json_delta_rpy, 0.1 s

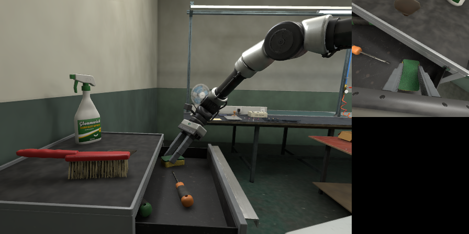R 604 396 29, -10 65 -75, 99 15 0, 42. Camera -71 586 313, 94 -29 -17, -29 -96 2

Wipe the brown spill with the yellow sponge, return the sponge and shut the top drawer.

{"arm": {"position": {"x": -6.3, "y": -9.1, "z": 16.9}, "rotation": {"roll": 0.0, "pitch": 0.0, "yaw": -1.0}, "grip": 0.32}}
